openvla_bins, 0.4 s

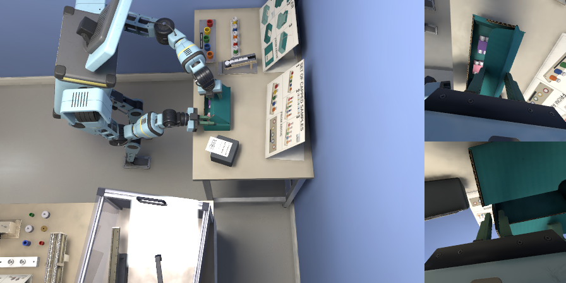R -4 -102 1956, 98 5 21, -3 -93 37, 16. L 14 -220 1950, 25 35 91, 97 -9 -23, 43. Base. Camera 2686, -5 -36 -93

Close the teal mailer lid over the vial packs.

103 127 122 128 128 128 36 128 128 128 128 128 128 97 128 128 128
